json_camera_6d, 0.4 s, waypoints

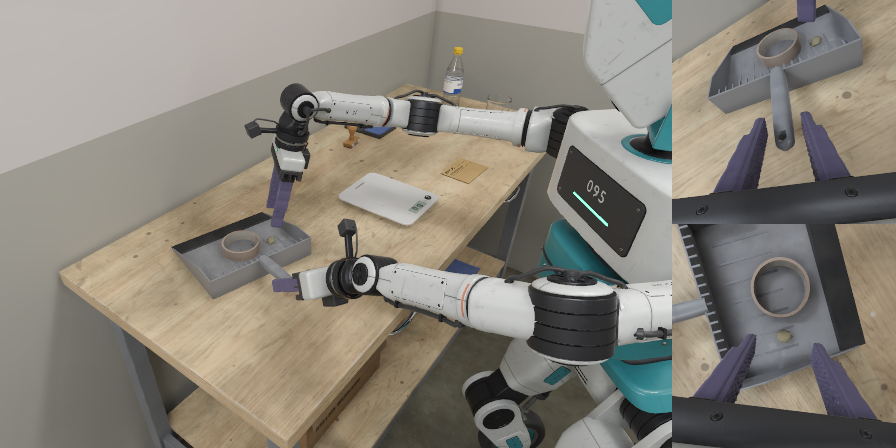R -137 -27 1107, -25 82 51, -23 -56 79, 66. L -92 116 970, -60 14 79, 78 -12 61, 41. Camera 703, 1 -82 -58
{"right": {"position": [-0.137, -0.027, 1.107], "rotation": [-0.940, -0.080, -0.331, -0.231, -0.565, 0.792], "gripper": 0.066}, "left": {"position": [-0.092, 0.116, 0.970], "rotation": [-0.176, -0.984, 0.037, 0.782, -0.116, 0.613], "gripper": 0.041}}

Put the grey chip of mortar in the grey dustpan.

{"right": {"position": [-0.102, -0.069, 1.077], "rotation": [-0.941, -0.079, -0.328, -0.230, -0.563, 0.794], "gripper": 0.080}, "left": {"position": [-0.066, 0.064, 0.930], "rotation": [-0.169, -0.985, 0.037, 0.779, -0.111, 0.617], "gripper": 0.080}}
